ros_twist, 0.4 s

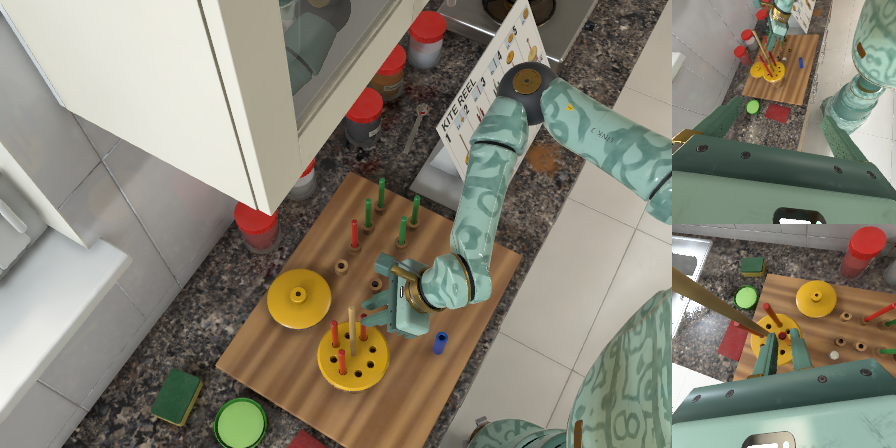R 476 -162 274, 62 4 -78, 6 -100 0, 18. L 403 261 511, 7 -74 -67, -88 27 -39, 110. Camera 441 228 1325, 10 -46 -88, -99 -14 -3

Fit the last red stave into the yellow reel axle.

right_twist: {linear: {x: -0.036, y: -0.154, z: 0.001}, angular: {x: 0.00, y: 0.00, z: 0.00}}
right_gripper: {position: 0.036}
left_twist: {linear: {x: 0.000, y: 0.000, z: 0.000}, angular: {x: 0.00, y: 0.00, z: 0.00}}
left_gripper: {position: 0.110}
